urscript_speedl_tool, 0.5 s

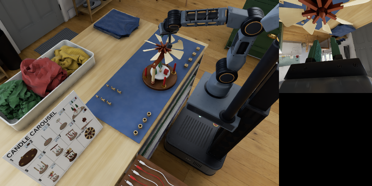R 148 701 938, -11 82 56, -98 1 -21, 28. Base. Camera 1083, 0 81 59, 100 0 0

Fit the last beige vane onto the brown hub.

speedl(in_tool([-0.075, -0.001, -0.110, 0.00, 0.00, 0.00]), a=5)
rq_move(178)
set_base([0.000, 0.000, 0.000])
